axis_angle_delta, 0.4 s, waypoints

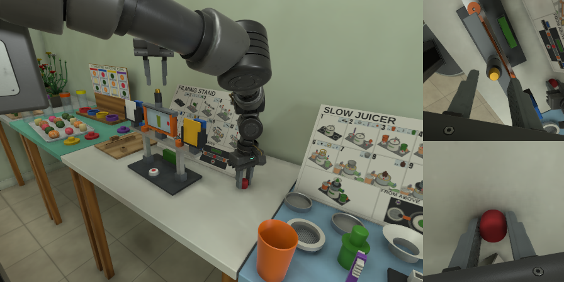R 604 -188 16, 0 0 -100, -99 14 0, 31. L 430 56 338, 0 1 -100, 86 -51 -1, 37. Base. Camera 109 -587 448, 60 69 -41, 76 -64 2

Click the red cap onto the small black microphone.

right position: 0.0 0.1 1.6; gripper: 1.8
left position: 0.0 0.8 1.1
base: 0.0 0.0 0.0
